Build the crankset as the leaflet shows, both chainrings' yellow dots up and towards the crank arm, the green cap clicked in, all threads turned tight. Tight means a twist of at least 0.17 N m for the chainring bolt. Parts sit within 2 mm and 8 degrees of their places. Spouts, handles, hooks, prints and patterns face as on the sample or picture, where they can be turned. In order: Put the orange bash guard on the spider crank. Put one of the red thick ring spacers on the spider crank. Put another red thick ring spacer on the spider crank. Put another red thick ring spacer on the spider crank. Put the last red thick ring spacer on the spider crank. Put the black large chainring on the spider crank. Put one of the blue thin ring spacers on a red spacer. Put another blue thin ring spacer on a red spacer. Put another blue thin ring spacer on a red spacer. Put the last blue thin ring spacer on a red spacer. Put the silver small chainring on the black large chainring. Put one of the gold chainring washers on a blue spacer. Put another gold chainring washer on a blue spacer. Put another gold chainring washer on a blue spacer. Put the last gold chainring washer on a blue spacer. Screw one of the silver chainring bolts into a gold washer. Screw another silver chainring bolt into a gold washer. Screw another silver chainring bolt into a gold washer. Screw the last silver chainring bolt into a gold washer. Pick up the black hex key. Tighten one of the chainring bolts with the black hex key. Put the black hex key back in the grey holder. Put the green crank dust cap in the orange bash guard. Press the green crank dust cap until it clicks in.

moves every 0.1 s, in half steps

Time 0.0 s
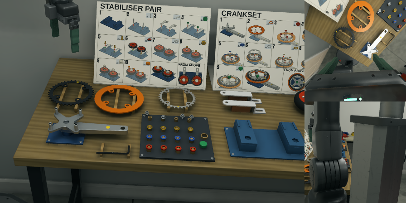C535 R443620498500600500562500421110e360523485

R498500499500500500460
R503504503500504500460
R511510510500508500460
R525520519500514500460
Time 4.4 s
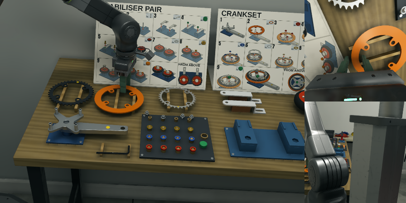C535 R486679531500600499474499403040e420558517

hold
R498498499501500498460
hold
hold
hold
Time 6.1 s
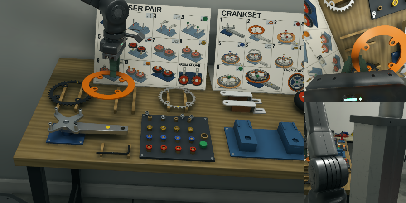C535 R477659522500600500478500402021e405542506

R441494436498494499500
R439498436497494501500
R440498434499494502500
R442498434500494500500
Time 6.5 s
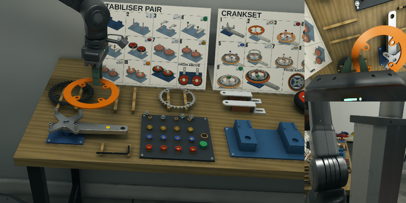C535 R463658505500600500483500401021e396535498

R442498434500494500500
R441500436498494499500
R447502444498494499500
R458504456
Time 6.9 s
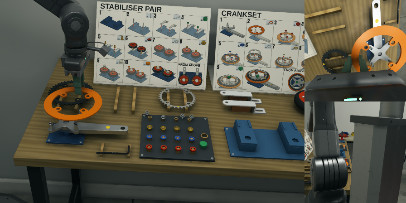C535 R451658492501600500488500401021e388531492

R472508470499498502500
R484512484
R492512493
R497506497
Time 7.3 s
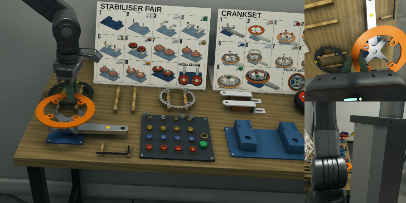C535 R447661487500600500489500401021e388531490

hold
R498500499
hold
hold
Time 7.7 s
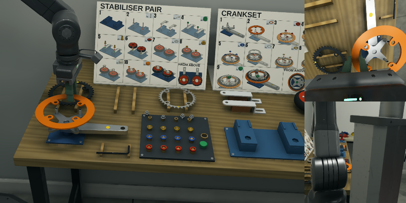C535 R447661487500600500489500401021e389531490

hold
R497506501
R496514501
R496516499499500497500
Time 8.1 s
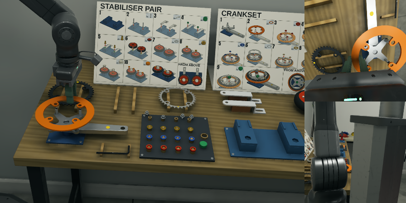C535 R447663487500600500489500401021e390531491

R498514499
R498512499
R498510499
R498508499
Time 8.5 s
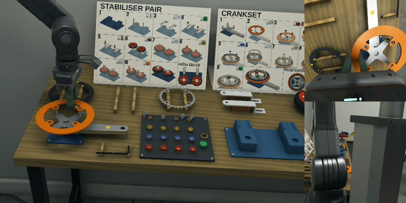C535 R447666487501600500489500401021e392532491

R497510501
R497514501
R498518499
R498516499
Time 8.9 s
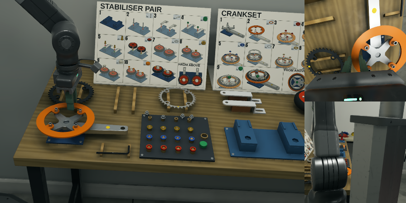C535 R447670487501600500489500401021e395534492

R498512499
R498508499
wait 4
R498500499500500500512
hold
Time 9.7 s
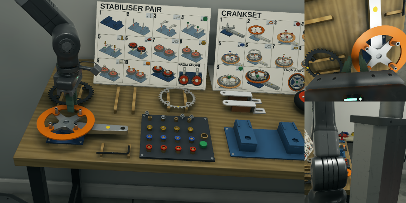C535 R447671487501600500489500401021e397535492

hold
hold
hold
hold
R497492501
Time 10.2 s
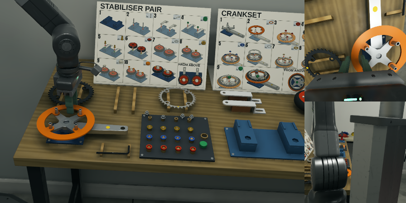C535 R447671487501600499489500401033e397535492

R497482501
R497466501
R498448499
R498446499
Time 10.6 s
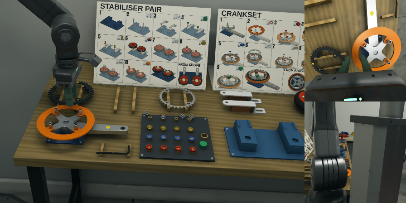C535 R447663487501600500489500401033e390532491

R498460499
R497478501
R499490502
hold
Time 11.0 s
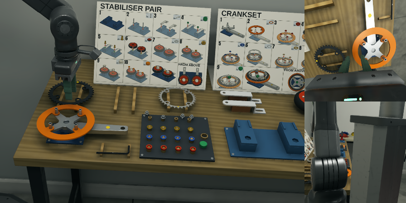C535 R446658487501600500489500401033e386530490

hold
R498500499
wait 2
R498500499
hold
R500500500
hold
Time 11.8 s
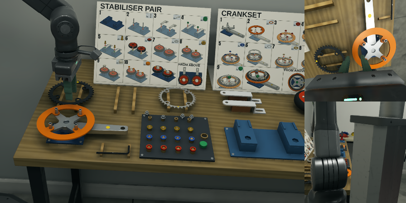C535 R447659487501600500489500401033e386530490

hold
hold
B496496504
B489490512
R497500497502500501500 B481482520
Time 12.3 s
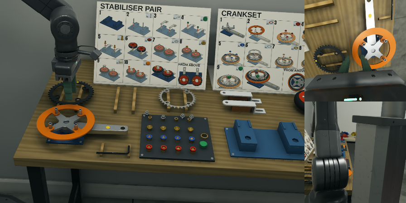C535 R446659486501600499490499400033e385530488

B474475528
B468469534
B463464540
B459459545
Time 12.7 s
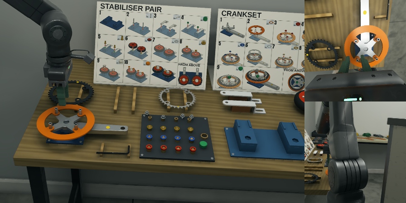C535 R442659478500600500501500400033e381530474

B456456549
B454454551
B454453551
B454453551
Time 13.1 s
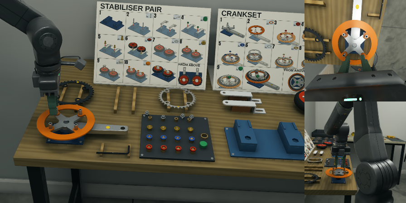C535 R437659466500600500516500401033e378530452

B456456549
B459459545
B463463541
B468468535
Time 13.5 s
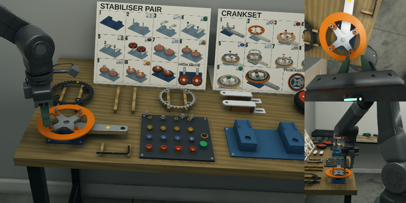C535 R435659454500600500530500405033e378530432

B474475529
B480482521
B487488513
B495495506
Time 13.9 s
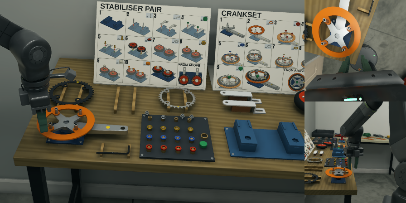C535 R434659448500600500536500407033e379530423

B499494505
B499486511
B497475520
B495465527
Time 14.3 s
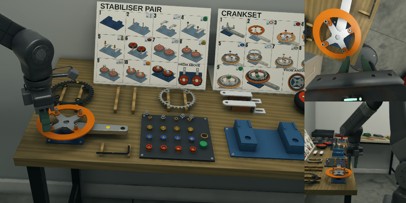C535 R436659449500600500540500408033e383530421

B494457534
B494449540
B494443545
B494439549
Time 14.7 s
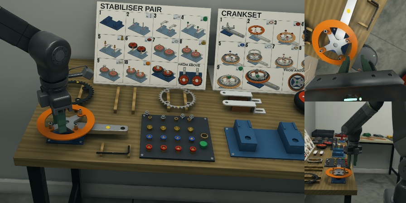C535 R447659448500600500550500414033e398530415

B494436552
B494434553
B494434552
B493437550
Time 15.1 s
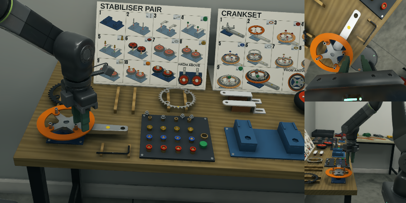C535 R460659450500600500562500422033e418530409

B494441548
B494445544
B495451539
R498498499 B495459533
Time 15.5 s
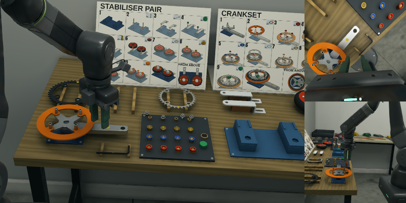C535 R474659454500600500574500432033e435530407

B496468526
B497478518
B499488509
hold
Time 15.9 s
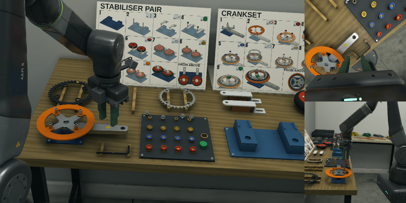C535 R478659456500600500577500437033e443530407

hold
hold
hold
hold
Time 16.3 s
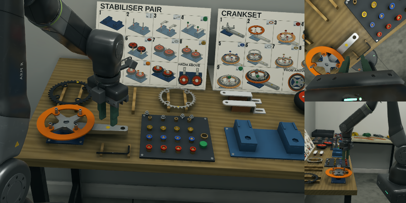C535 R478659457500600500577500437033e443530407

hold
hold
R509498497500494500495
R520498496500486500500
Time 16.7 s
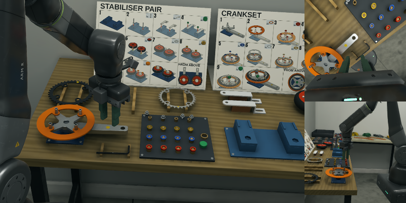C535 R480659456500600500579500439033e443530407

R534500494500478500500
R545500492500470500500
R549498491500468500500
R550498489500468500500
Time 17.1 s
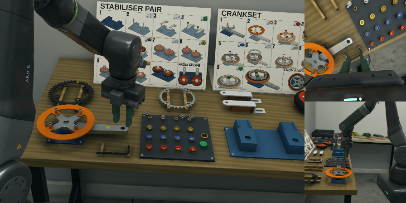C535 R490659455499600500591501458028e448531408

R550500489501466498500
R549502491501466498500
R549506491499468497500
R549512491498468499500
